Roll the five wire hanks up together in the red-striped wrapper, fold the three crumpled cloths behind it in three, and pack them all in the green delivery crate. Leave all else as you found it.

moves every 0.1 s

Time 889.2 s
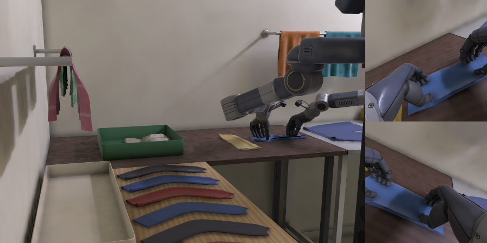C511 R637611747469595503474489596028t515526624i521569625m504569625r488572622l473572610e731553686 L601611738525595517525511404031t515476624i521430625m504431625r488430621l473428609e551560638

Rt500497501 L501502497500500500500t498504501
Rr499499500 Lt500498500i500502500m500501500r500506500l500506500
Lt501491498i500504499m500503499
R501500495r500499500 L501502495t501486497i500507499m500504499l500505500
R503501488r500499500 L502501488t501491498i500504499r500503500e496501495
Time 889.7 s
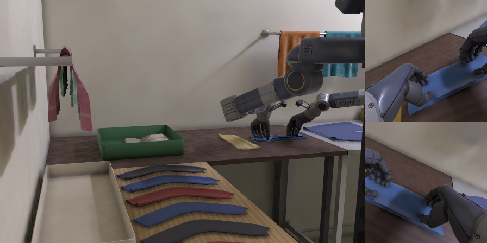C511 R638611746469595502474489596029t515525624i521569625m504569625r487571621l473572610e731553686 L602611736526595517525511404020t516469623i521435624m504433625r488435621l473433609e550560637

R505501483e508502496 L504500483t500498500r500503500l500502500e494502492
R505500481t499497500r500499500 L505500481t499503501m500501500r500504500l500503500e495504490
R505500481 L505500481t499504502i500499501e496505490
R504501481 L505500481t500504501e496505490
R504500481 L504500481r500502500l500501500e496505490
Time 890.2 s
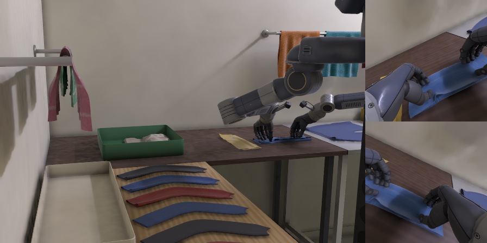C511 R640611737469595503474489596030t515524624i521569625m504569625r487570621l473572610e737555683 L604611727525595517525511404019t515469624i521436625m504435624r488438621l473437609e548562632

R505500481t499497501 L504500482m500501500l500502500e496505490
R505500481 L505500482e496505490
R505500481t500498501 L505500482e497505490
R505501482 L505500482t500501501m500500501e497505490
R505501482 L505500482e497505490
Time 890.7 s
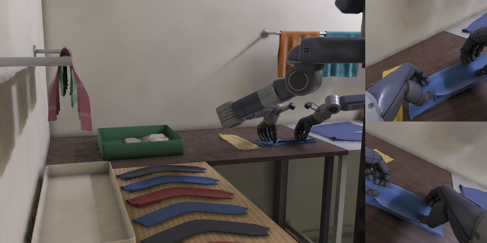C511 R643611727469595503474489596030t515524625i521569625m504569625r487570621l473572610e741558679 L607611717525595517525511404020t516471624i521436625m504436625r488440621l473439609e546565626

R503501485 L504500486e498504493
L501500493m500501500r500502500e499501497
Rt499498500 Ll500501500e499499500
Li500501500
Lt499500500
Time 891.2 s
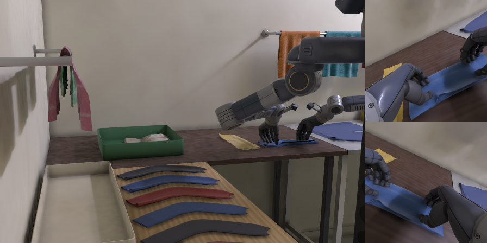C511 R643611723469595502474489596030t515524625i521569625m504569625r487570621l473572610e743559678 L608611714525595517525510404020t516471624i521436625m504437625r488441621l473439609e545566624

B496500500
B485500500
R501500498 L501499498 B470500500
Rt499496500 Lm500501500 B456500500
B447499499
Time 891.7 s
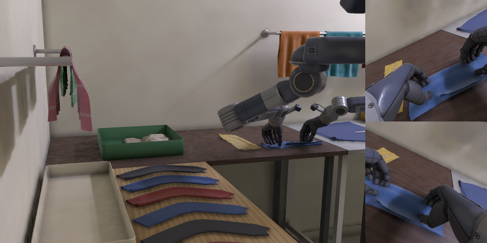C511 R646611713470595502474490596029t515525624i521569625m504569625r487570621l473572610e746558666 L611611703525595517525510404019t515471624i521436625m504437625r488441621l473440609e548566613

Rr501499501 B444499499
Lt500499500r500501500l500501500 B448500499
B456500500
Rr499500499 B469500500
Li500501500 B485500500
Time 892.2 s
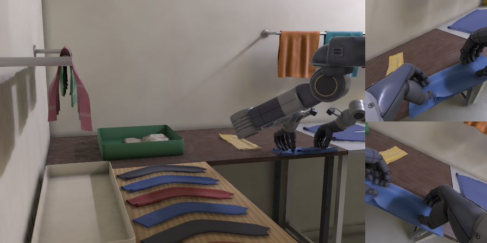C511 R653611688469595503474489596032t515522624i521569625m504569625r488569622l473572610e753559642 L618611679525595517525510404018t515470624i521436625m504438625r488442621l473440609e555566589

Rt500501500
Lt500501500i500499500m500498500r500498500l500498500
Rt500502500 Lt500506500i500494500m500493500r500493500l500492500
R501500498500501500500r500501501 Lt500506500r500490500
R501500498t500504499 L501499497501500500500t500506500r500488500l500492500
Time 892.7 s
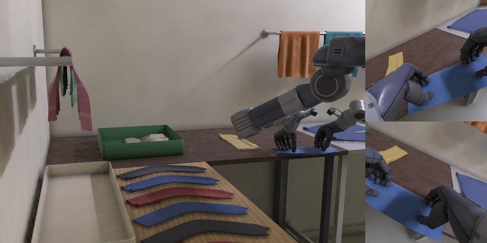C511 R654611687469595502475490596032t515522625i521569625m504569625r487569621l473572610e753559641 L618611678525595517525510404026t515474624i521432625m504432625r488436621l473434609e555566588

Rt500504499r500501501 Lt500504500r499491500l500494500
Rt500503500 L500500499t500501500r499497501
Rt500500501
Rr500501500
R500499499t500499500
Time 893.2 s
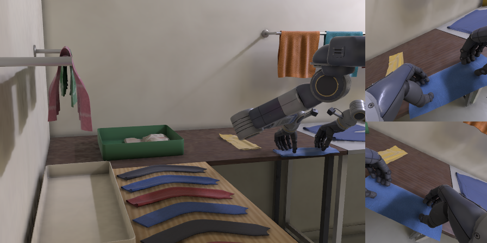C511 R654611687469595502475490596029t515525625i521569625m504569625r488570622l473572610e753559641 L618611677526595517525511404030t515476624i521431625m504431625r487429622l473428609e555566587

hold
Lt500499500r501501500
hold
R501500497 L501499497
R501500495 L502500495r500501499
R502500493 L502500493
R502500493500499500500 L501500493t500501500r499500500
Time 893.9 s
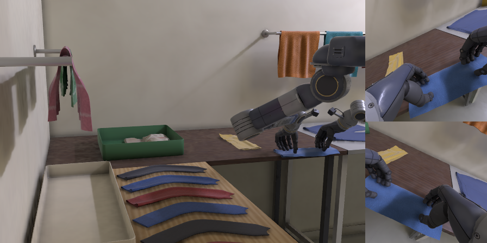C511 R654611686469595502475490596030t515525624i521569625m504569625r487571622l473572610e754559640 L619611676526595517525511404029t515475624i521431625m504431625r488431621l473428609e555567586

hold
R500500498r500499500
hold
hold
Lr501500500
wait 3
R501500497 L501500496
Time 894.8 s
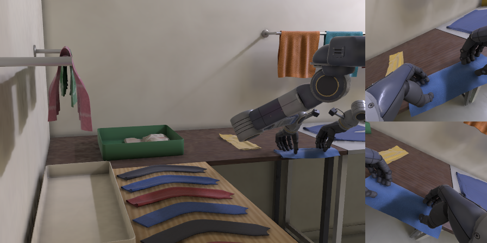C511 R654611684469595502474490596030t515525624i521569625m504569625r487570622l473572610e754559640 L619611675526595517525511404030t515476624i521431625m504431625r488431622l473428609e555567586

R502500494r500499499 L502499494
R502500492 L502499493
R501500493 L502499493r499500500
R501500496
hold
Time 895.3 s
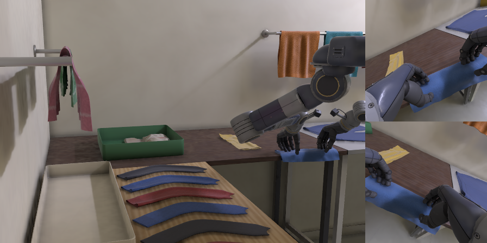C511 R655611682469595502475490596030t515525624i521569625m504569625r488569621l473572610e755560638 L620611672526595517525511404030t515476624i521431625m504431625r487431622l473428609e555568584

Rr500500501 L500500499
hold
hold
hold
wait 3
L500496499t500505500i500494500m500494500r500494500l500494500
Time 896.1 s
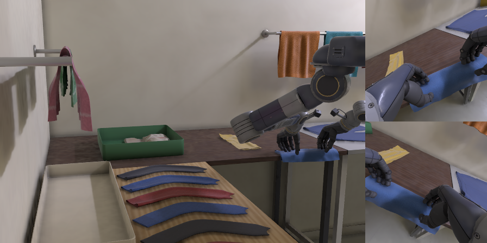C511 R655611682469595502474490596030t515525624i521569625m504569625r488569622l473572610e755560638 L620611672526595517525511404030t515476624i521431625m504431625r487430622l473428609e555568584

L500492498t500514500i500485500m500486500r501487500l500486500
L501490498t500518500i500482500m500482500r501483500l500483499
Rr500501500 L501490498501500500500r500487500
L502493494506499503500m500494500e499502496
L502496490511499506500
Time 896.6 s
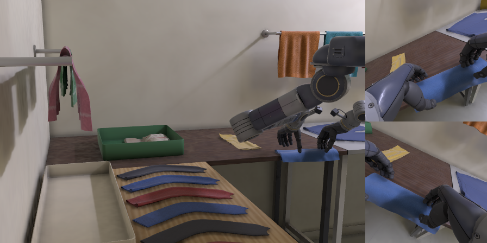C511 R655611682469595502474490596030t515525624i521569625m504569625r488569621l473572610e755560638 L620607672525595519525513404066t515494624i521413625m504412625r488412622l473410609e554568584

L503497488513499507500
Rr500501501 L503497489514498507500
L504498489514498507500
L504499489514499507500
L503503489515499506500e507515479
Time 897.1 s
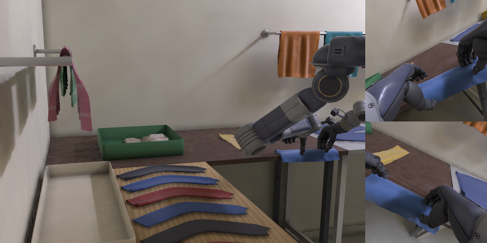C511 R655611682469595502474490596030t515525624i521569625m504569625r488570622l473572610e755560638 L621606667512590542524539411068t515495624i521412625m504412625r487411622l473410608e558578574

L502509490516500505500
L502512490517500505500
L503512490517500504500
L503512491517500504500
Rr499501500 L503512492516500504500
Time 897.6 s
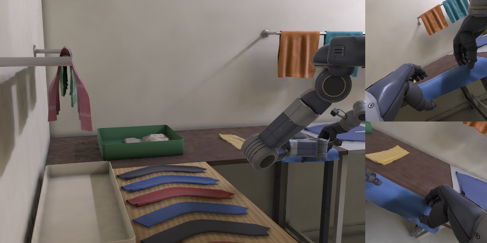C511 R655611682469595502474490596030t515525624i521569625m504569625r488570622l473572610e755560638 L622612662503572570520568429068t515495624i521412625m504412625r487411622l473410608e562584562

L502511497514500504500
L500511503513501503500
L499511506512501503500
L498510506510500503500
L498506509506500502500
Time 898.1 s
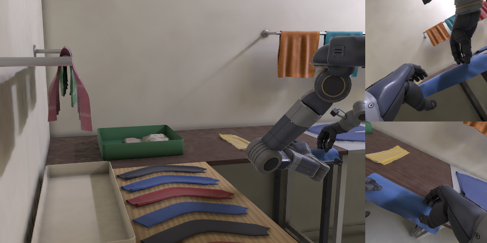C511 R655611682469595502474490596030t515525624i521569625m504569625r487570621l473572610e755560638 L622618664499554584514584447068t515495624i521412625m504412625r487411622l473410608e566587564

L497502512
L497500513
Rr500502500 L497500513
L496500513
L496500512
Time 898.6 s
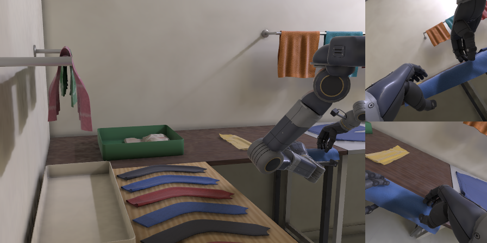C511 R655611682469595502474490596030t515525624i521569625m504569625r487570621l473572610e755560638 L620619671499552585514585448068t515495624i521412625m504412625r487411622l473410608e567588567

L496500512
Rr500501501 L497499512
L498497507
L500494501
Rr500501500 L500493499
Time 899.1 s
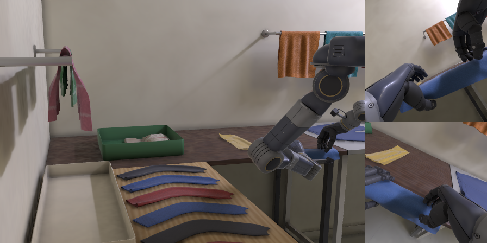C511 R655611682469595502475490596030t515525624i521569625m504569625r487570622l473572610e755560638 L619618676499552585514585448068t515495624i521412625m504412625r487411622l473410608e568588569

L500494499
L500496499
Rr500500501
L500499499
hold
hold
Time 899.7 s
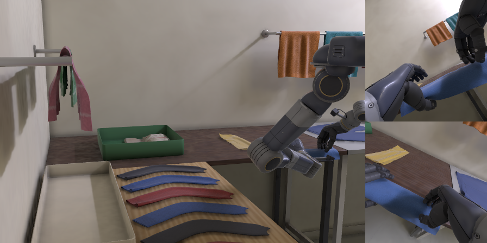C511 R655611682469595502475489596030t515525624i521569625m504569625r488570622l473572610e755560638 L619616676499552585514585448068t515495624i521412625m504412625r487411622l473410608e567588569

L501497495
L502495491e500502493
Rr500501500 L502494489
L503493489
L502491491
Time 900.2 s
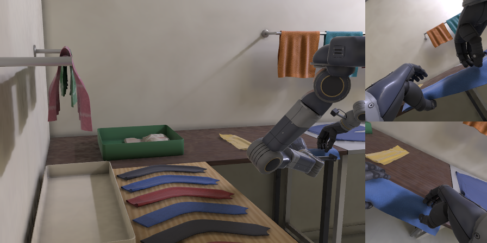C511 R655611682469595502475490596030t515525624i521569625m504569625r488570622l473572610e755560638 L620613671499552585514585448068t515495624i521412625m504412625r487411622l473410608e567588566

L501491494
L501492496
L501494497
L500494498
L500494499
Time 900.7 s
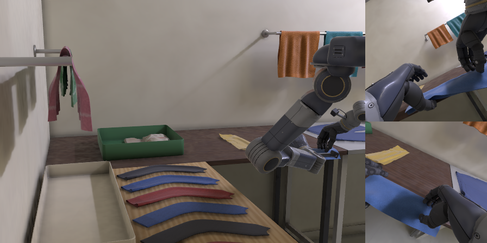C511 R655611682469595502475490596030t515525624i521569625m504569625r488570622l473572610e755560638 L620610670499552585514585448068t515495624i521412625m504412625r487411622l473410608e565587564

L500496499
hold
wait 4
L500500499t500494500i500505500m500504500r500504500l500506501
L500500498499500499500t500493500i500506500m500505500r500505500l500507501
Rr500500499 Li500506500m500505500r500505500l499506500
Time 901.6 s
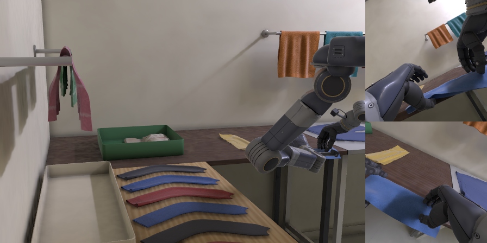C511 R655611682469595502474490596030t515525624i521569625m504569625r488570622l473572610e755560638 L620609670500553585514584448060t515491624i521416625m504415625r487415622l473415609e565587564

L500499498499500500500t500495500i500506500m500505500r500505500l499505500
L501499498498500500500t500496500i500505500m500505500r500505500l500505500
Lt500496500i500505500m500505500r500505500l500506500
Rr500500501 L501500498498500499500t500496500i500505500m500505500r500505500l500505500
L500501497t500496500i500504500m500505500r500505500l500505500
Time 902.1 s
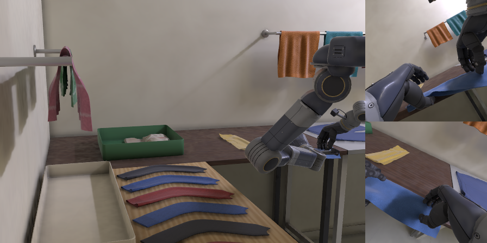C511 R655611682469595502474490596030t515525624i521569625m504569625r488570621l473572610e755560638 L621609669500556583515582445044t515484624i521425625m504423625r487423622l473424609e565587564

L500502497498500500500t500496500i500504500m500505500r500505500l500505500
L500502498498500500500t500496500i500504500m500505500r500505500l500505500
L501502498498500499500t500496500i500504500m500505500r500505500l500505500
L500501498498500499500t500496500i500504500m500505500r500505500l500505500
L500501498498500500500t500496500i500504500m500505500r500505500l500505500
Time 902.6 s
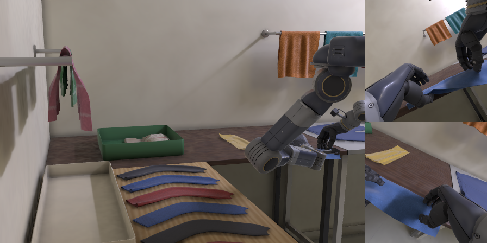C511 R655611682469595502474490596030t515525624i521569625m504569625r488570622l473572610e755560638 L621611668501559581516580442031t515478624i521431625m504431625r487431622l473432609e565587563

L500501498498500500500t500496500i500504500m500505500r500505500l500505500
L501502497498500499500t499496500i500504500m500505500r500505500l500505500
L501502497497500499500t499495500i500504500m500505500r500505500l500505500
L501502498t500495500i500504500m500505500r500505500l500505500
L500501498498500500500t500495500i500504500m500505500r500505500l500505500
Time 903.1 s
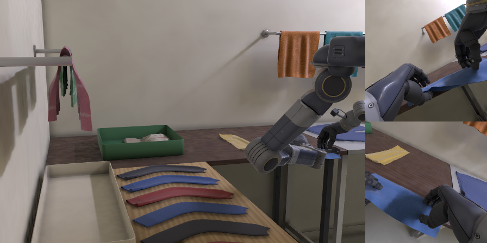C511 R655611682469595502474490596030t515525624i521569625m504569625r488570622l473572610e755560638 L621612667501562578516577439018t515471624i521438625m504439626r487439622l473440609e564587562

L501501498498500500500t500495500i500504500m500505500r500505500l500505500
L501501498498500499500t500495500i500504500m500506500r500506500l500505500
L501502498498500499500t500495500i500504500m500506500r500506500l500505500
L500502498498500499500t500495500i500505500m500506500r500506500l500505500
L500501498498500500500t500495500i500505500m500506500r500506500l500505500
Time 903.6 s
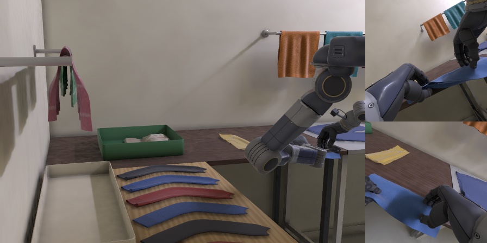C511 R655611682469595502474490596030t515525624i521569625m504569625r488570622l473572610e755560638 L621613666502565576518574435003t515464625i521444625m504448626r487448622l472448609e564587562

L500500498498500500500t500495500i500505500m500506499r500506500
Rr499500501 Lt500494500i500505500m500505499
Lt500493500i500506499
Lt500497499i500508498
L500500499t501489497i499507498m500505498
